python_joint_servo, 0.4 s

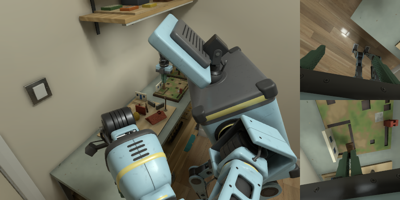R joints 118 105 -86 116 -88 93 -55, 320 -550 117, 0 1 -100, -92 40 0, 6. L joints 145 64 -93 120 110 -102 58, 408 301 244, -1 0 -100, 0 -100 0, 110. Torso joints 377. Base. Camera 290 624 741, 10 -82 -56, -100 -9 -4
right.servo_j([2.067, 1.830, -1.506, 2.024, -1.539, 1.615, -0.966])
right.gripper.move(0.006)
left.servo_j([2.534, 1.118, -1.631, 2.095, 1.924, -1.775, 1.008])
left.gripper.move(0.110)
torso.move(0.377)
base.move(0.000, 0.000, 0.000)

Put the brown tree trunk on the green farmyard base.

right.servo_j([2.062, 1.878, -1.530, 1.763, -1.560, 1.599, -1.260])
right.gripper.move(0.000)
